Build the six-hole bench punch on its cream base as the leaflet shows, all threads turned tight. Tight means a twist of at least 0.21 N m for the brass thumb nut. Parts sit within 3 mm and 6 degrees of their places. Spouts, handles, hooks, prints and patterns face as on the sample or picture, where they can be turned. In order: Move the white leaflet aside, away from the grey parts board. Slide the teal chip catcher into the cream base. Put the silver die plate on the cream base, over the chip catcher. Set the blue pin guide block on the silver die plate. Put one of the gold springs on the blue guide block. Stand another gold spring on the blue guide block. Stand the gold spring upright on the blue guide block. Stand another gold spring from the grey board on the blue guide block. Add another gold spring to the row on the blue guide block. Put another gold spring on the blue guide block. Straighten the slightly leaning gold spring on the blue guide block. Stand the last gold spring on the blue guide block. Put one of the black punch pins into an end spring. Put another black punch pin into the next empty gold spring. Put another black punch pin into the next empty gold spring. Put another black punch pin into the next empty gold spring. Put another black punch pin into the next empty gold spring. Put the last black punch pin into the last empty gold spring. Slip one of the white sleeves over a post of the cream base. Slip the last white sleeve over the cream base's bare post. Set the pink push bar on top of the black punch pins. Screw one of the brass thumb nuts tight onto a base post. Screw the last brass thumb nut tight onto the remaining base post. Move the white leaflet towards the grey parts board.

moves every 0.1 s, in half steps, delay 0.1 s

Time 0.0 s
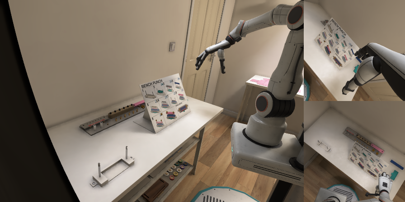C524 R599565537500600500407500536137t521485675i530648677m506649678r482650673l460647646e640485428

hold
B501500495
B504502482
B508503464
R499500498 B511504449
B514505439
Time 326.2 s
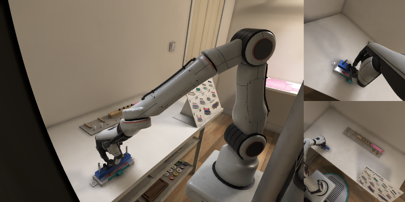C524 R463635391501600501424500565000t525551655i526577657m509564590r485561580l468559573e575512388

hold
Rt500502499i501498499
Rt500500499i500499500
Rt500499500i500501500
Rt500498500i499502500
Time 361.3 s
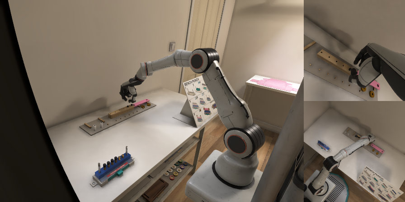C524 R466631533500600500424500564008t524546655i525588657m509561605r486557594l470555585e557534440

hold
hold
hold
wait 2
R501498496
hold
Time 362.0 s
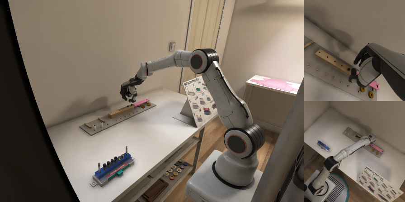C524 R466630534500600500424500564008t524546655i525588657m509561605r486557594l470555585e557534441

R500498497
hold
R501498498
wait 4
R501506498
R503518500
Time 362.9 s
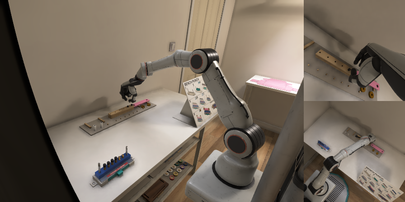C524 R466630534500600500424500564008t524546655i525588657m509561605r486557594l470555585e557534440

R503532500
R503536500
R501532498
R501520498
R501508498
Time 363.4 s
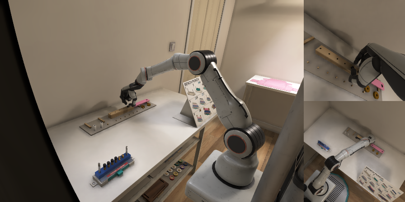C524 R466639534500600500424500564008t524546655i525588657m509561605r486557594l470555585e555536442

hold
hold
Rt500503499i500496499
Rt500505499i500494499
hold
Rt500503500i500495500
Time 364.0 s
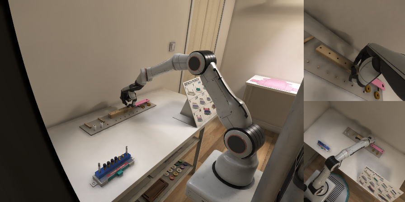C524 R466640534500600500424500564004t524548655i525585657m509561605r486557594l470555585e555537442

Rt500502500i500495500
Rt500502500
Rt500503500i500495500
Rt500504500i500495500
Rt501500500i500499500
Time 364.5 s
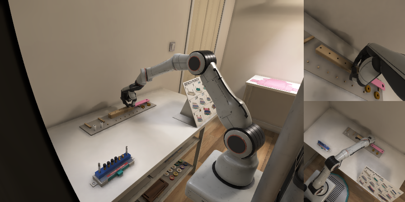C524 R466640534500600500424500564000t524552655i526579657m509561605r486557594l470555585e555537442

Rt501503498i501497497m499500498r500500498l500500499
Rt501507496i501494495m500499495r500500496l501500496
Rt501509495i502492495r500500496
Rm500500495r500500496l501501496
Rt501510496i502491496m500500495r500500496l501501496
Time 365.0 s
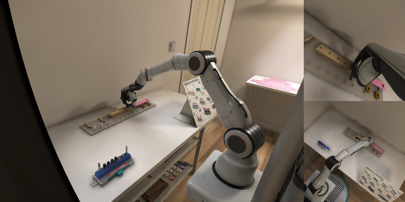C524 R466640534500600500424500564000t524552655i526578657m509561601r486557591l470555581e555537442

Rr500500496
Ri501491495m500500496r500501496l500501497
Rm500500496r500501496l500501497
hold
R501496498m500501496r500501496l500501497
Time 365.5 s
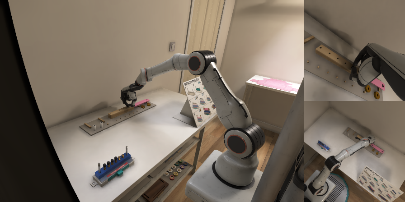C524 R466640534500600500424500564000t524552655i526578657m509561594r486557584l470557576e555537442

R501490498
R501484498
R501480498t501509495m500502498r499502498l500501498
R503474500
R503470500
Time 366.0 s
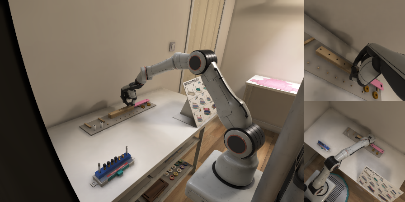C524 R466637534500600500424500564000t524552655i526578657m509563590r486559580l469559573e556536441

R501464498r500502499
R501462493
R502462471
R502468446
R502482420
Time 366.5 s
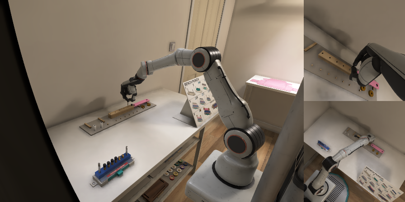C524 R466627530500600500424499564000t524552655i526578657m509564589r486561579l469559572e558532438

R503492403
R503498396
R503498393
R504498391
R503496393
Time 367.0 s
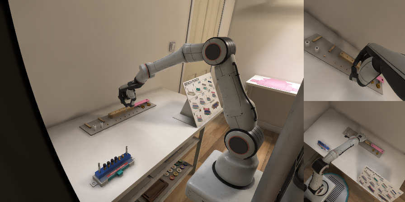C524 R466626507499600501424499565000t524552655i526578657m509564589r486561579l469559572e564521423

R503496393
R504498391
R505498394
R503498393
R503496396
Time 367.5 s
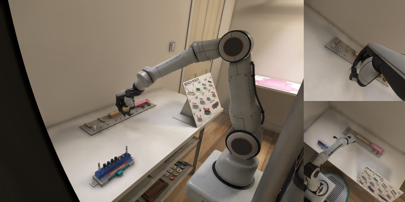C524 R467625475499600501424499565000t524552655i526578657m509564589r486561579l469559572e572514408

R503498393
R503498393
R503498393
R503498393
R503498396
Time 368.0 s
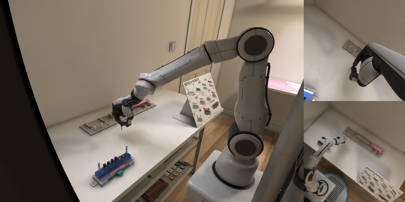C524 R468625449499600501424498565000t524552655i526578657m509564589r486561579l469559572e581511398

R503498393
R503498396
R503500396
R502498404
R504498421496500499500
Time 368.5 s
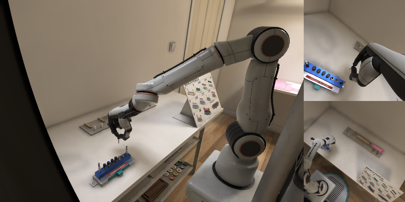C524 R469625421499600502424498565000t524552655i526578657m509564589r486561579l469559572e587510393

R504498437
R502500456
R499500472
R501498488
R502498497
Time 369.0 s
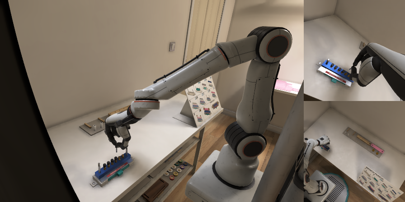C524 R469624405499600501424499565000t524552655i526578657m509564589r486561579l469559572e588510392

hold
hold
hold
hold
R502500504
hold
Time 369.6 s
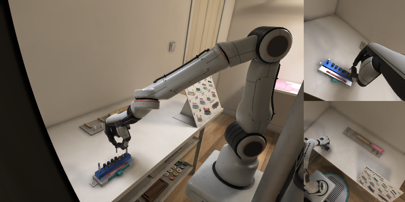C524 R469624404499600500424500565000t524552655i526578657m509564589r486561579l469559572e588510392

hold
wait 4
R508500496
R513504490
R516506487502500501500
R517508488
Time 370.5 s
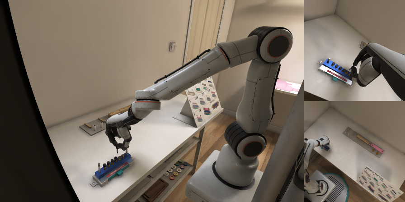C524 R470625404499600500424500565000t524552655i526578657m509564589r486561579l469559572e589510392

R513510493
R505512497
R500516500
R502518501
R502518501
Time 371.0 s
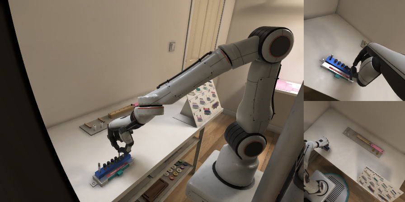C524 R472629402499600501424499565000t524552655i526578657m509564589r486561579l469559572e589510392

R502520501
R502518501
R502512501
R502510501
R502510501
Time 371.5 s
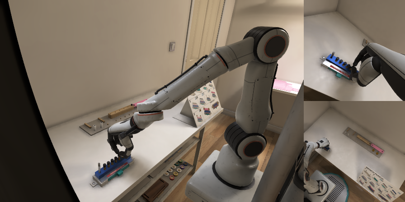C524 R472634402499600501424499565000t524552655i526578657m509564589r486561579l469559572e585510391

hold
hold
hold
Rt501505498i501495498
Rt500500499i500499500
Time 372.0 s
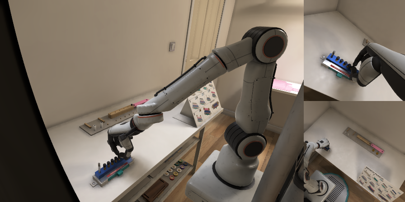C524 R472635402499600501424499565000t524552655i526578657m509564589r486561579l469559572e584510391

Rt500499500i500501500
Rt500498500i500502500
Rt500497500i500503500
Rt500493500i499508500m500498506r500499502l500499502
Rt500495500i499507499m500497510r500497509l501497507
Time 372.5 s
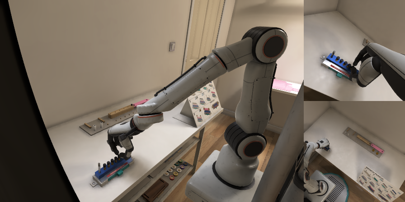C524 R472635402499600501424499565001t524550655i526581657m509564589r486561579l469559572e584510391

Rm500497511r500498507l501498506
Rm500500509l501498508
Rm500500503r500497505
Rt500501500m500501503r500497505l501499506
Rm499501503l501500503
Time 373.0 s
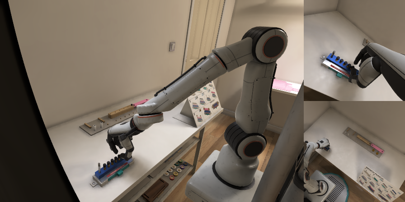C524 R472635402499600501424499565008t524545655i525587656m509561602r486558588l469556581e584510391

Rr500500502
Rr500501502l500500501
hold
R503494500
R503484500
R503470505
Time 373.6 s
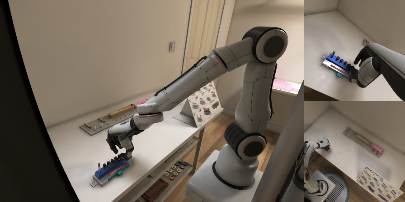C524 R472635402499600501424499565007t524546655i525588657m509562605r486557593l470555585e585510391

R502456514
R501452534
R501456560
R503462584
R501466595
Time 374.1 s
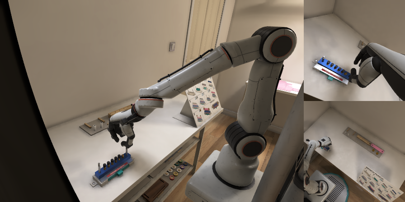C524 R472625409499600500424499565007t524546655i525588657m509562605r486557593l470555585e591509392

R501470602
R502474601
R502476604
R502478604
R502482604
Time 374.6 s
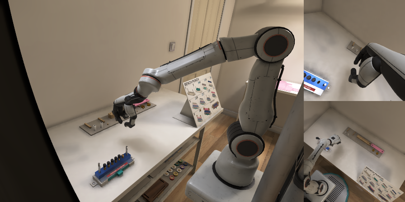C524 R472616438499600499424500565007t524546655i525588657m509562605r486557593l470555585e592509393

R504484605
R504488605
R501492602
R502496604
R502500604
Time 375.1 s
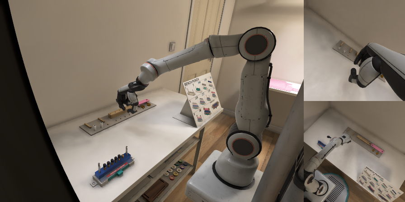C524 R472613466499600499424500565007t524546655i525588657m509562605r486557593l470555585e584510399

R502504604
R502510601
R504514602
R502518601
R502520598
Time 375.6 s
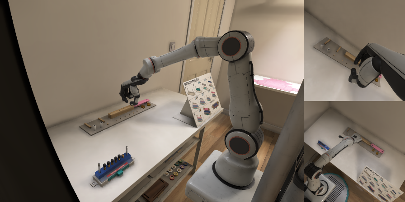C524 R472616495500600499424500565007t524546655i525588657m509562605r486557593l470555585e574514411

R502524598
R502526598503500500500
R500530600
R501530595
R501532590
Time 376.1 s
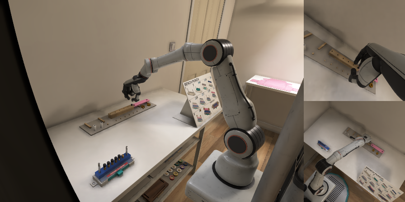C524 R472623522501600499423501564007t524546655i525588657m509562605r486557593l470555585e564523428

R499530578
R500524561
R501516544
R499512530
R499508517
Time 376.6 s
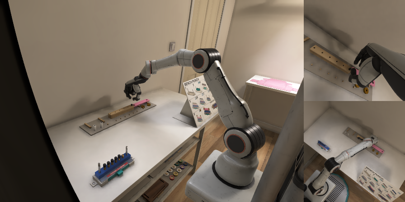C524 R472629540500600500423500564007t524546655i525588657m509562605r486557593l470555585e559534442

hold
hold
hold
hold
hold
R501498496
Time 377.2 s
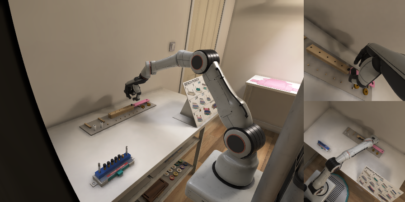C524 R472630541500600500424500564007t524546655i525588657m509562605r486557593l470555585e559536444

hold
hold
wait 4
R501508498
R500520500
R500532500
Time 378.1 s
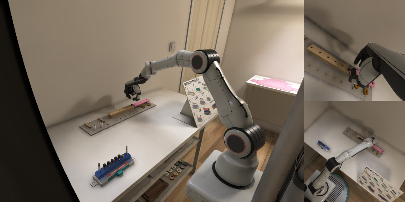C524 R472631541500600500424500565007t524546655i525588657m509562605r486557593l470555585e559536444

R501538498
R501532498
R501520498
R501508498
hold
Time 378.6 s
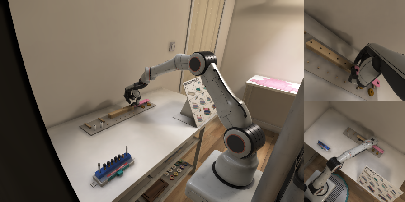C524 R472639541500600500424500565007t524546655i525588657m509562605r486557593l470555585e557538445

hold
hold
Rt500505500i500495500
hold
Ri501495500
Rt500503500i501495500
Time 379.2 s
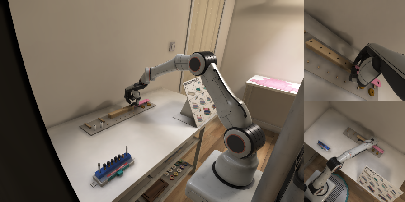C524 R472640541500600500424500564002t524550655i525585657m509562605r486557593l470555585e557538445

Ri501495500
Rt500503500i500495500
Rt500504500i500494500
Rt500500499i500499499
Rt501503497i501496497m500500499r500501499l501500498
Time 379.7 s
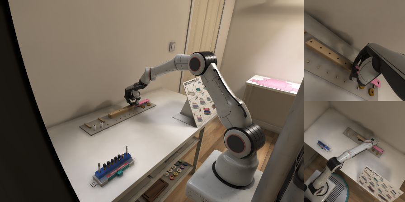C524 R472640541500600500424500564000t524553656i526579658m509562605r486557593l470555585e557538445

Rm500500496r500501497l501501497
Rt501505498i501495498m500500495r500500496l501500496
Rm500500495r500500496l500500496
Rt500506498i500494498m500500496r499500496l500500496
Ri500495498m500500496r499500496l501501497
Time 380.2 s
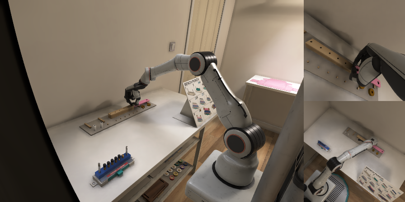C524 R472640541500600500424500565000t525552655i527579657m509562599r486557589l470556580e557538445

Rt500505498i500496498m500500496r500501496l501501497
R501496498i501496498m500500496r500501496l501501497
R501492498m500500496r500501496l500501497
R501486498m500501496r499501497l500501497
R501482498
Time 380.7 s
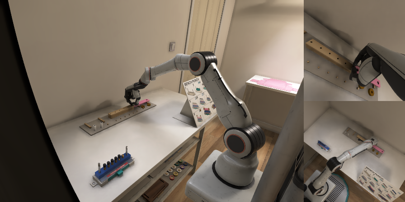C524 R472639541500600500424500565000t524552655i526579657m509562593r486558583l470558575e557538445

R502478501m500501498r500502498l500501499
R500472500
R501464498
R502460494
R502460478
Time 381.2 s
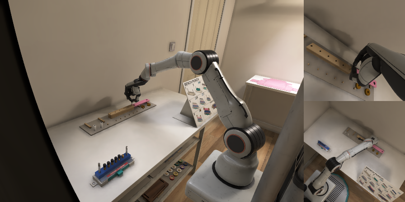C524 R472632541500600501424500564000t524552655i526579657m509563591r486560581l469559573e558536444

R502468453
R500478426
R499490408r499501499
R501496396t501506497i501494497m500501499l500500499
R501498392t501507497
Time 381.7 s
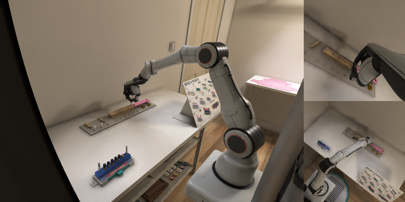C524 R472626527499600501424499565000t524552655i526579657m509563591r486560581l469559573e562527433

R501496392t501508496i501493496r500501499l500501499
R500498390t501509496i501492496
R500498393t501510495i501491495m500500499
R501498392i502491495
R500496390
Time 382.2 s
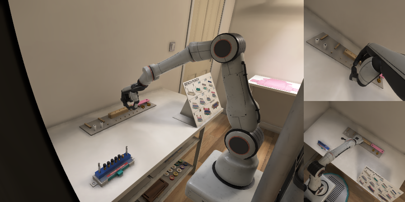C524 R472626495499600501424499565000t524552655i526579657m509564589r486561580l468560572e569517416

R500496393
R499498392
R501498389
R500498390
R500498390
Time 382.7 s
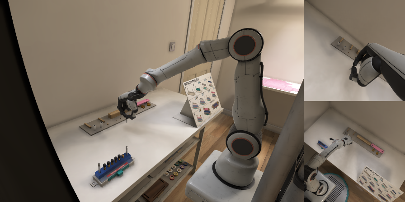C524 R472626465499600502424499565000t524552655i526579657m509564589r486561580l468560572e578512403

R501498392
R501498389
R500498393
R500498390
R499498395
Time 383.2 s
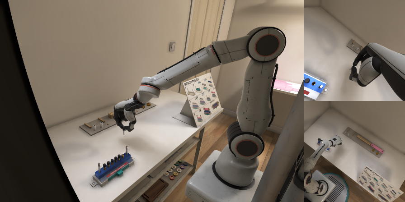C524 R472625436499600502424498565000t524552655i526579657m509564589r486561580l468560572e587510395

R500500400496500499500
R499500410
R501500424
R502498443
R500498462
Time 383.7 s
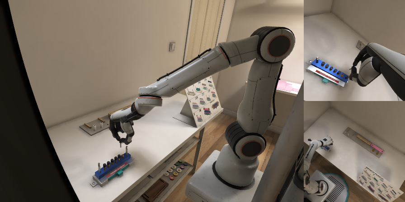C524 R472625412499600501424499565000t524552655i526579657m509564589r486561580l468560572e590509392

R500500480
R501500493498500499500
Rt501509496i501492496
Rt501506497i501495497
Rt501505498i501496498
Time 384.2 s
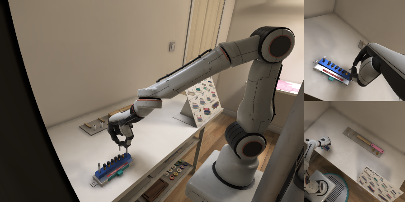C524 R472625408500600501424499565000t524552655i526579657m509564589r486561580l468560572e590509392

Ri501496498m500500501
Rl501499501
R503498502
hold
hold
